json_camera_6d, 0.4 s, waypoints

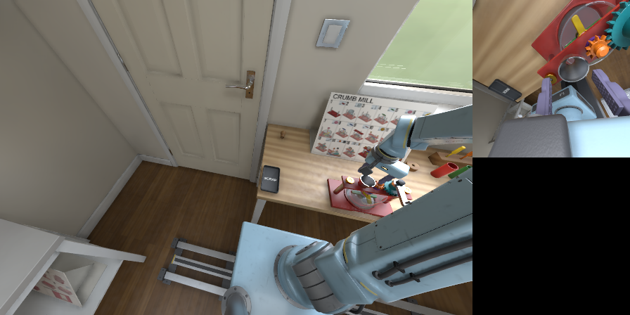R 458 46 568, -1 57 82, 75 55 -37, 58. Base. Camera 660, 0 -60 -80
{"arm": {"position": [0.458, 0.046, 0.568], "rotation": [0.666, -0.606, 0.436, 0.746, 0.550, -0.375], "gripper": 0.058}, "base": [0.000, 0.000, 0.000]}

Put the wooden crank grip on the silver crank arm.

{"arm": {"position": [0.379, -0.066, 0.654], "rotation": [0.543, -0.681, 0.491, 0.840, 0.446, -0.311], "gripper": 0.058}, "base": [0.000, 0.000, 0.000]}
